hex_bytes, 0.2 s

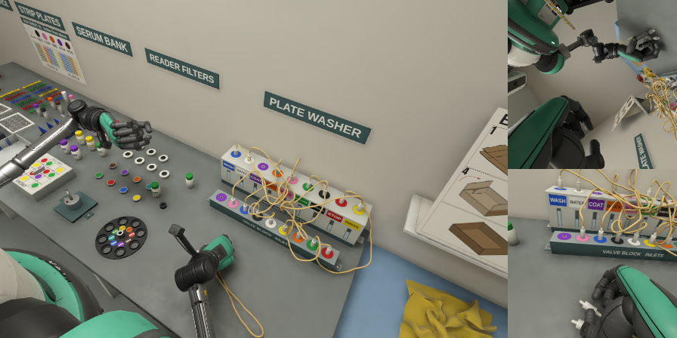R -78 749 415, -32 87 36, 76 1 65, 6, tips 18 32 107, 18 62 108, 6 43 74, -10 40 66, -21 39 59. L -236 480 601, 98 -9 17, -17 1 99, 6, tips 18 -32 107, 18 -62 108, 6 -43 74, -9 -40 66, -21 -39 60. Base. Camera 754, 5 70 71, 100 -7 0

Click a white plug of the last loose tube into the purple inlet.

7F983D7F1800800800ECB800800800800800800800800800800800800800800800800800800800800800F03800800800800800800800800800800800800800800800800800800
